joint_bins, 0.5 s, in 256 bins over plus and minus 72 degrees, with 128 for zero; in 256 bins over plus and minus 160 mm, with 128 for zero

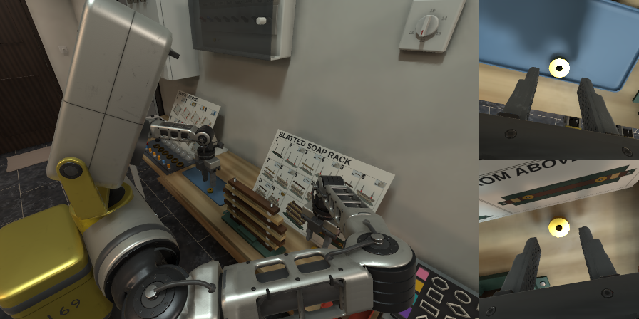R joints 100 37 -112 85 -80 74 -135, 505 -197 835, 0 1 -100, 1 -100 -1, 44. L joints 89 59 -95 107 -92 85 -130, 426 267 842, -1 0 -100, 3 -100 0, 44. Torso joints 330. Base. Camera 22 -416 1425, 55 66 -52, 76 -65 -1

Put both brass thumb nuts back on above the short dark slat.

127 128 128 128 128 127 128 102 126 128 127 127 127 126 128 102 128 128 128 128
